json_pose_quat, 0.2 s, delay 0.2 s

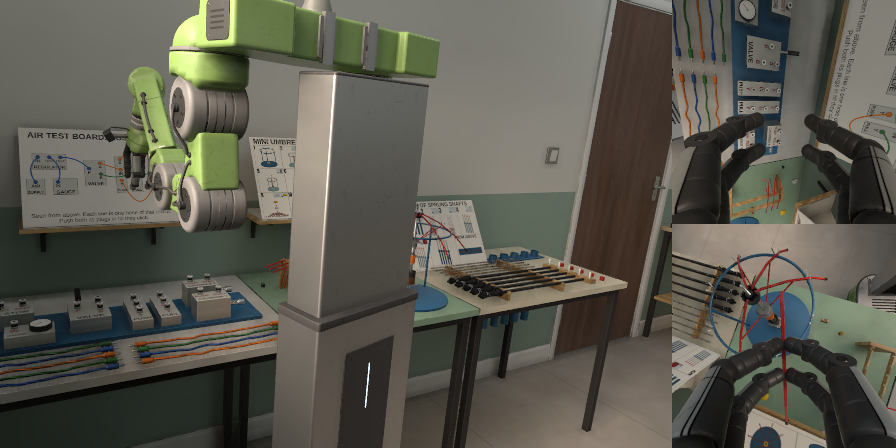R 386 -660 385, -39 -14 -91, -10 99 -11, 0, tips 18 -7 146, 18 7 146, -18 8 146, -18 -7 146. L 555 114 420, 37 -6 -93, 91 -16 37, 40, tips 18 28 147, 18 -28 146, -18 -28 147, -18 28 146. Base. Camera -749 704 639, 68 -70 -22, -70 -71 7
{"right": {"position": [0.386, -0.660, 0.385], "rotation": [0.204, 0.039, -0.976, 0.064], "gripper": 0.000, "thumb": [0.018, -0.007, 0.146], "index": [0.018, 0.007, 0.146], "middle": [-0.018, 0.008, 0.146], "ring": [-0.018, -0.007, 0.146]}, "left": {"position": [0.555, 0.114, 0.420], "rotation": [0.146, 0.753, 0.630, 0.122], "gripper": 0.040, "thumb": [0.018, 0.028, 0.147], "index": [0.018, -0.028, 0.146], "middle": [-0.018, -0.028, 0.147], "ring": [-0.018, 0.028, 0.146]}, "base": [0.000, 0.000, 0.000]}

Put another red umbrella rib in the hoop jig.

{"right": {"position": [0.374, -0.686, 0.385], "rotation": [0.236, 0.231, -0.942, 0.065], "thumb": [0.018, 0.007, 0.139], "index": [0.018, -0.013, 0.136], "middle": [-0.018, -0.010, 0.137], "ring": [-0.018, 0.012, 0.136]}, "left": {"position": [0.555, 0.113, 0.420]}}
